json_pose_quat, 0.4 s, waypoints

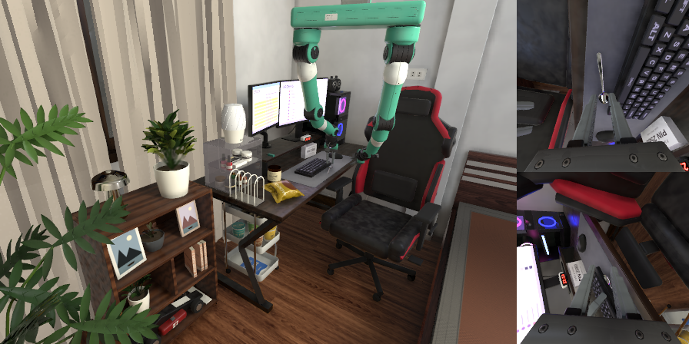R 357 -59 771, 75 39 -54, -54 -10 -83, 28. L 355 76 749, 36 0 -93, 0 100 0, 22. Base. Camera -1429 -136 1368, 86 34 -37, 37 -93 1
{"right": {"position": [0.357, -0.059, 0.771], "rotation": [0.430, -0.710, 0.513, -0.217], "gripper": 0.028}, "left": {"position": [0.355, 0.076, 0.749], "rotation": [0.181, -0.001, 0.983, 0.001], "gripper": 0.022}, "base": [0.000, 0.000, 0.000]}

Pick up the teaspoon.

{"right": {"position": [0.357, -0.059, 0.752]}, "left": {"position": [0.356, 0.075, 0.727]}}
